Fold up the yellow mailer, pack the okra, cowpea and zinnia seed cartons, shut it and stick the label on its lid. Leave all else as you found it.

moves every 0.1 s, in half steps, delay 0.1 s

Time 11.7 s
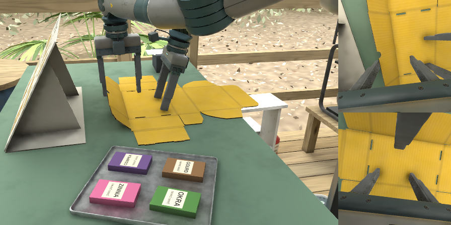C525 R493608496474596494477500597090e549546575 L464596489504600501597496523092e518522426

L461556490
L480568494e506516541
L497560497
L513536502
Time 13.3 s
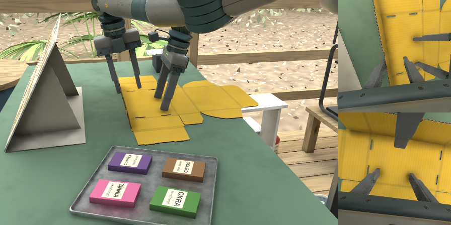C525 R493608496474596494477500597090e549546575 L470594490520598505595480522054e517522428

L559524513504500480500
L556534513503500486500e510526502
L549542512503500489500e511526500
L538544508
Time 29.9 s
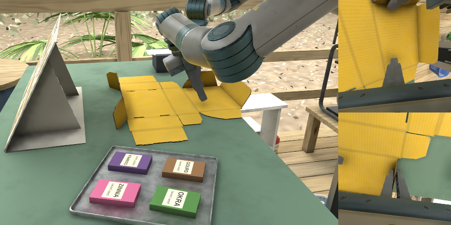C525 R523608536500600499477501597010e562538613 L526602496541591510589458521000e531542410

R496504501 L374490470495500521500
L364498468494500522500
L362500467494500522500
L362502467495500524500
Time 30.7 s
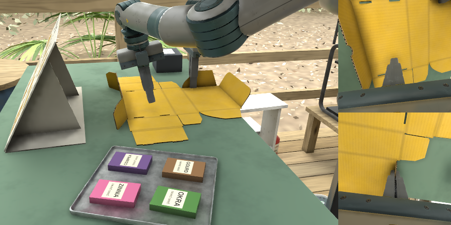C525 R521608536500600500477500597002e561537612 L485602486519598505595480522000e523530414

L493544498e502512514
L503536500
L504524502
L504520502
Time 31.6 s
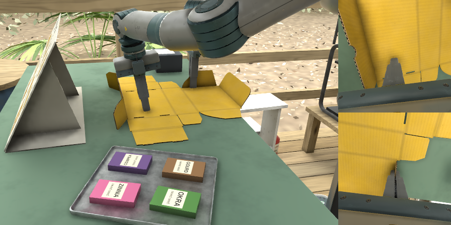C525 R521608536500600500477500597002e560538611 L482609485517598504596482522000e523531417

R488472492494500522500
R483458491492500524500
R476448489494500522500 L504520502
R468442486494500520500
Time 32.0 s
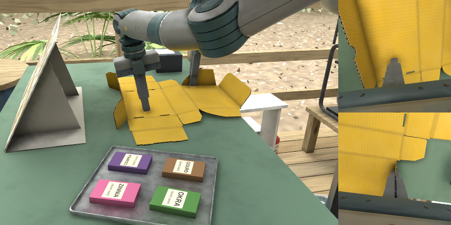C525 R521606537492600499477499597002e562537614 L482609485517599504596483523000e523531417

R458438484495500513500
R448438480497500503500
R433442478499502493500
R417448473500502486500
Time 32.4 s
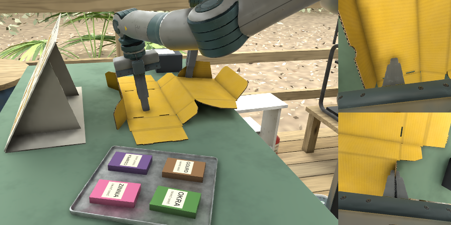C525 R516597536487599498477499597002e559534613 L482609485516599504596483523000e523531417

R402466468499502487500
R395492467500502492500
R401520470499502496500e454488430
R415540473499502496500
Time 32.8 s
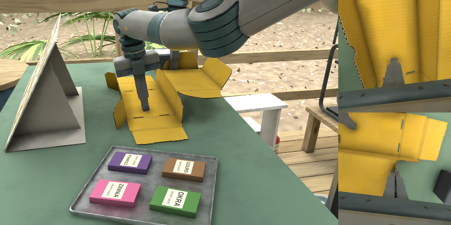C525 R501590532497600500477499597002e549527603 L482609485516599504596484523000e523531417

R437550479
R457548483499502496500
R475536488
R486524491
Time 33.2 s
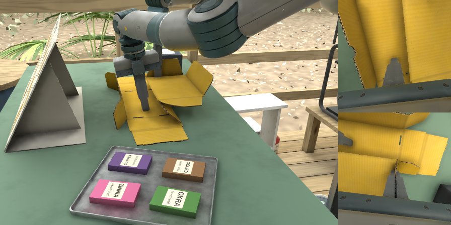C525 R489596529500600500477500597002e544527594 L482609485516599504596483523000e523531417

R507502496497502503500
R531480501499502501500
R563466509497502503500
R590462514
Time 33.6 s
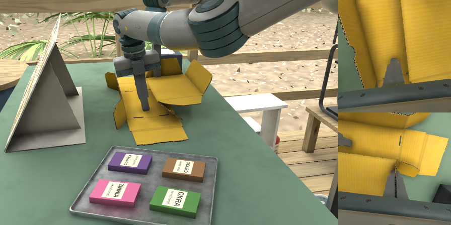C525 R489595529500600501477499597002e544527594 L482609485516599504596483523000e523532417

R600478516497500500500
R592496513 L508516500
R563508506 L508502500
R535510500 L508482500
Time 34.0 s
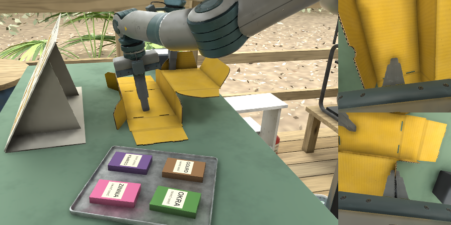C525 R504590533497600500477499597002e550528605 L482609485516599504596483523000e523532416

L510442499
L514404492500500500514
L535392473500500506500
L564406451498500510519
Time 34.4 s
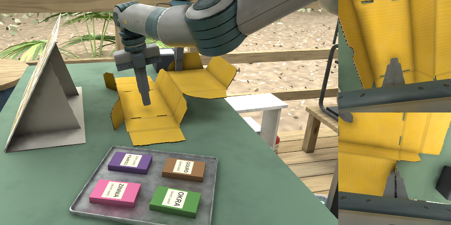C525 R508591533499600500477500597002e551529606 L483601485516599504596483522012e522529414

L592428431497502514500e526476393
L605444419495500515517
L608460416495500515500
L602480422495500515500
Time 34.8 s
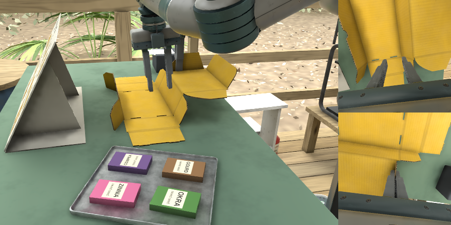C525 R508591533499600500477500597002e551529606 L495587475508600502597492522048e526524397

L576528443
L547576465497500506500
L522608485
L509608495
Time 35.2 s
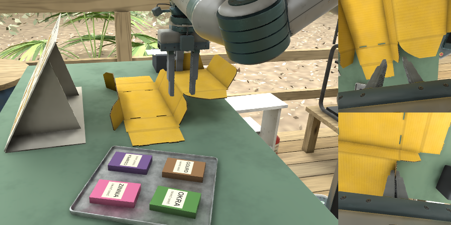C525 R508591533499600500477500597002e552529606 L509589464500600500597500522048e534526383

L503584500
R500500500 L503556500
R493496498500500497500 L500528500
R483494497502500496500 L497514500500500500482
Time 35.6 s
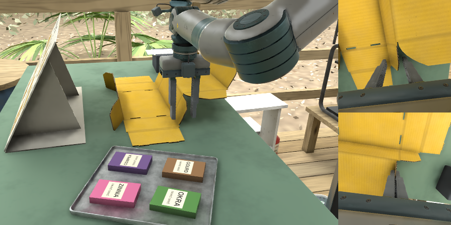C525 R508591533499600500477500597002e551529606 L510605464500600500597500523048e538533384

R476492495502500493500 L493506498
R476492495503502492500 L493504498500500500462
R485494495 L497506500
L504520502
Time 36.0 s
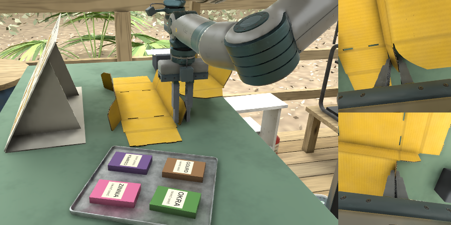C525 R504590532503600500478500597002e549527603 L508607463500600500597500523013e538533384

R503506500500500497500 L506530500
R503506500500500497530 L507532502500502497490
L507528502
hold
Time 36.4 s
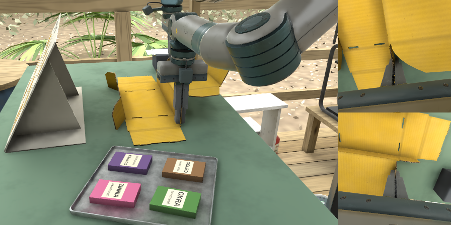C525 R503589532504600501478500598007e548527602 L507608463498600500597502523003e538534384

hold
R500500500
R494488500
R485474498e486478494
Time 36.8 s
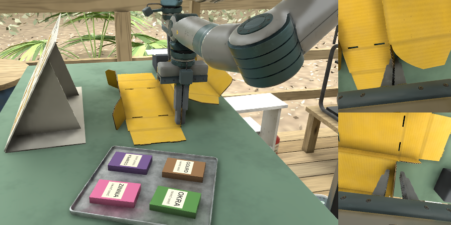C525 R503590532505600501478500598032e548527601 L507608463498600501597502523002e539534383

R463448493
R444432490
R420440484
R400462481500500503493
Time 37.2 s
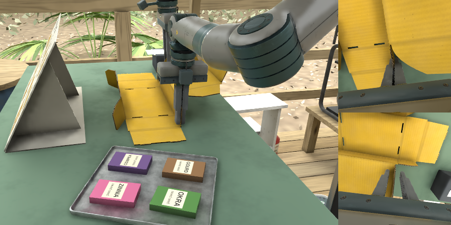C525 R498583531505600501478500598032e544522599 L507608463498600501597501523002e539534383

R380492483497500511500
R369510488495500521491
R363522497493500531500
R360526499493500537493e489500464
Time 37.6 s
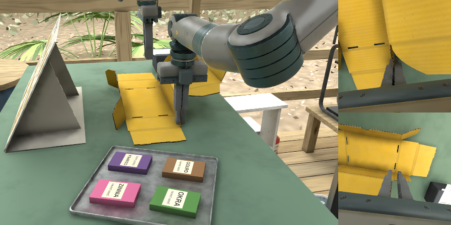C525 R479580527501600500478500598016e538517589 L507608463498600501597501523002e539534383

R358528501492500538500e490500466
R360526502491500541492
R370526501492500538500
R384526502493500534500
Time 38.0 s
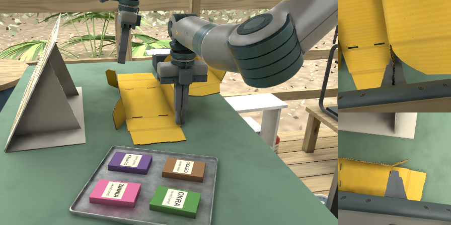C525 R455584527481598495478501598000e536517582 L507608463498600501597501523002e539534383

R419532501496500525500
R453534503497500517500
R482528501
hold
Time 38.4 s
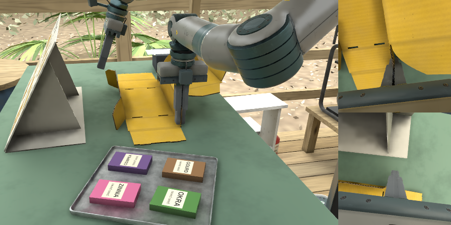C525 R439589527467594492478500597000e535519575 L507608463498600501597501523002e539534383

hold
hold
hold
hold
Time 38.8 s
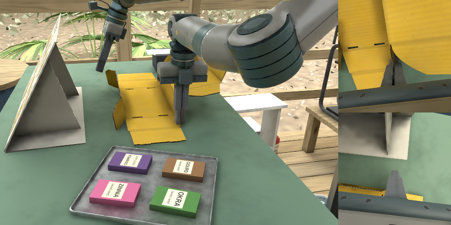C525 R438591527465593492478500597000e535520575 L507608463498600501597501523002e539534383

hold
R501500504
hold
R501500504
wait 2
R500512503 L508524503495502494500
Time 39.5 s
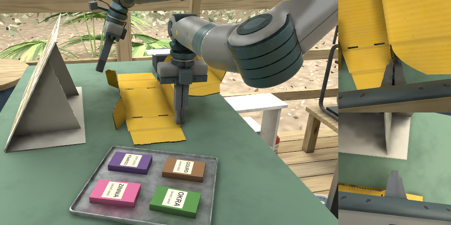C525 R438591527465593492478500597000e535521576 L507608463498600501597501523002e539534383

R497526503 L508524503492502494500
R496542504
R503548509501500499500
R543538537503500492500
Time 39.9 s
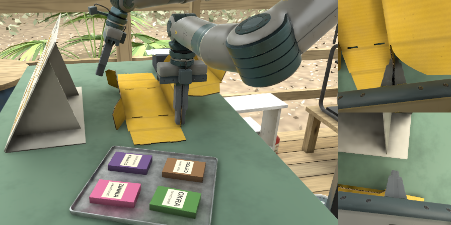C525 R438596528465593492478500597000e536522574 L507609463499600500597501523003e538534384

R587520564505500482500e524512579
R614506563507502469500e520500577
R615502535509500459500 L510522505
R609500488509500454500
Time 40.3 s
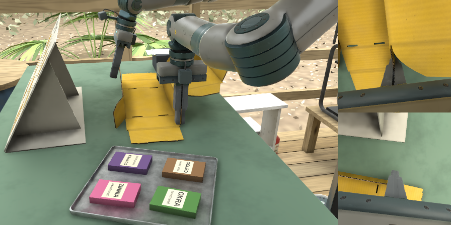C525 R451600536476597495478500598000e539524583 L507609463499600499597501523002e538534385

R601500455510500455500
R582498435508500468500
R555498427
R528498427
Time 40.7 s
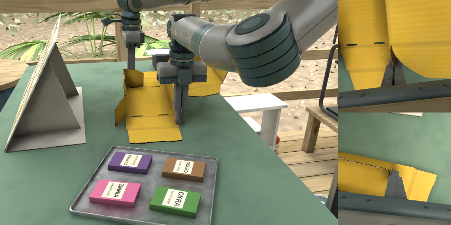C525 R466600530497600501479499598000e538524580 L507609463499600500597501522002e538534384

R507500422
R480498426
R461498432499500499500
R462498451
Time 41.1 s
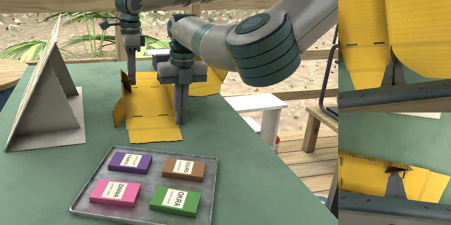C525 R467600517500600501478499598000e536524569 L508609463499600500597501523002e538534384

R478498477
R513498523e502502534
R540500561
R542502586
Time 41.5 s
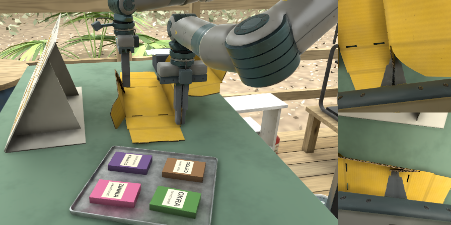C525 R465599514500600501478499598000e534521560 L508609463499600500597501523002e538534385

R522502586
R499500572
R488500563
R501500578
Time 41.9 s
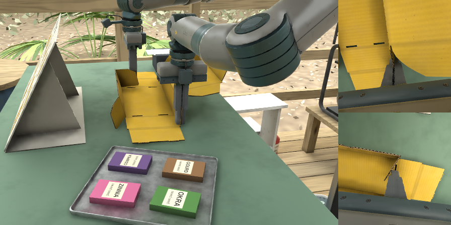C525 R468600527500600500478500598000e537524576 L507609463499600499597501523002e538534384

R525498603
R552500629e544502626
R570500637e559504639
R592500616
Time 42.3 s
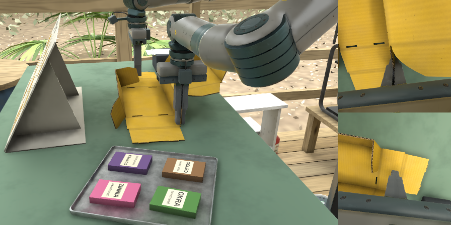C525 R472600545499600500478500598000e541524590 L507609463499600499597501523002e538534385

R610500583
R623500535
R621500492
R584500446
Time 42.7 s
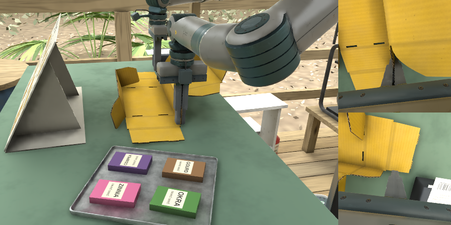C525 R491600558499600500478500598000e554526612 L507609463499600499597501523002e538534385

R534500419
R474500426
R431500447e445490426
R415500467
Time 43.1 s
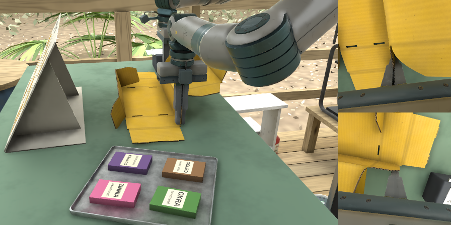C525 R495600546500600500478500598000e554529610 L507609463499600499597501523002e538534385

R420500467
R432498448
R446498425
R466498414
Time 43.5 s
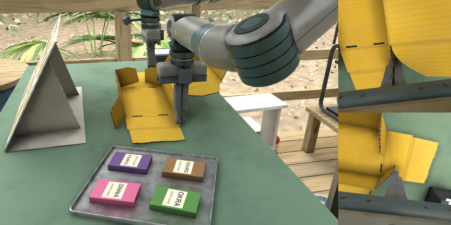C525 R482600539501600500478500598000e546527598 L508609463499600499597501523002e538534385

R490498416
R514500427
R532500435
R554500447
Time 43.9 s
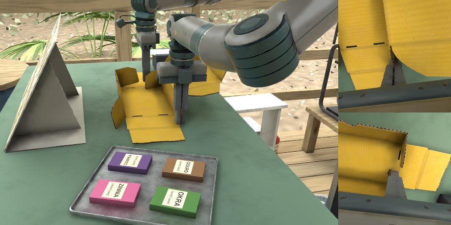C525 R480600525500600500478500598000e541527585 L507609463499600499597501523002e538534385

R565500458e510514505
R558500474
R531500490
R480500513
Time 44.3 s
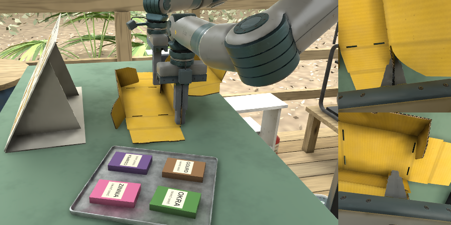C525 R490600518499600500478499598000e542530585 L507609463499600499597501523002e538534385

R437500535
R427498554
R447500566
R475498567
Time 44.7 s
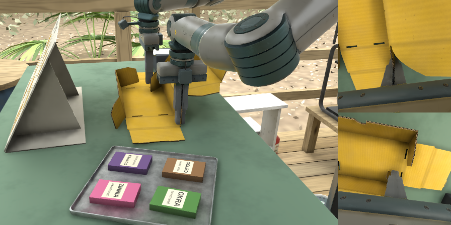C525 R481600524500600500478500598000e541528584 L507609463499600499597501523002e538534385

R490500569
R484504583
R468512606
R453516623e509484539
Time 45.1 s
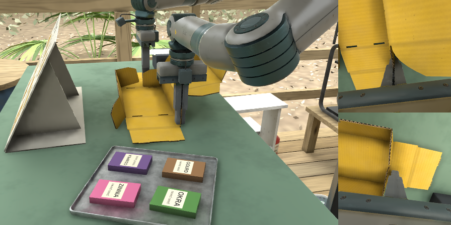C525 R478600537500600500478500598000e543527590 L507609463499600499597501523002e538534385

R449518630
R449516627
R453514620
R463510595
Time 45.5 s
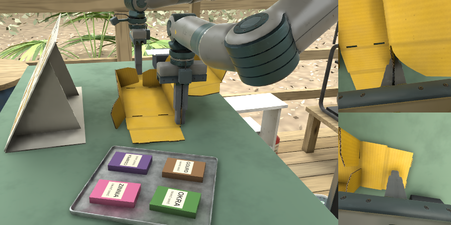C525 R469603559501600500478500598000e544524597 L507609463499600499597501523002e538534385

R474508568
R486504538
hold
hold
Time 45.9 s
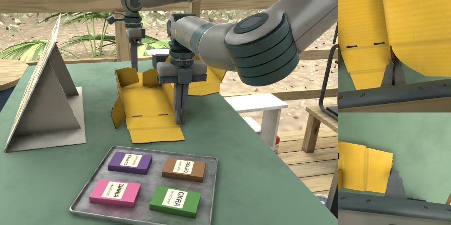C525 R465605570500600500478500598000e544523598 L507609463499600499597501523002e538534385

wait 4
R501500499
hold
hold
R506484500
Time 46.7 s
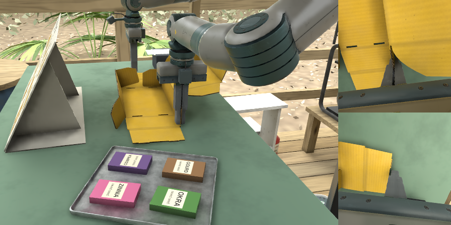C525 R465605570500600500478500598000e544523598 L507609463499600499597501523002e538534385

R508470500500502500500
R498462480498504504500
R482466451497504508500
R459478415497502511500e475490450
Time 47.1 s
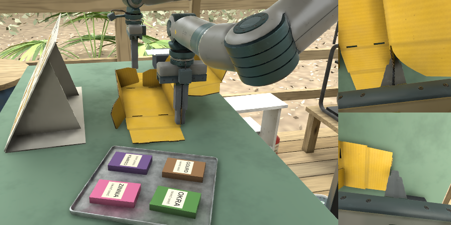C525 R465601569499600500479500598000e545522600 L507609463499600499597501523002e538534385

R443488392497502517500e463494425
R432496380498500518500e461496405
R429498377496500520500e464498397
R429498377495500521500
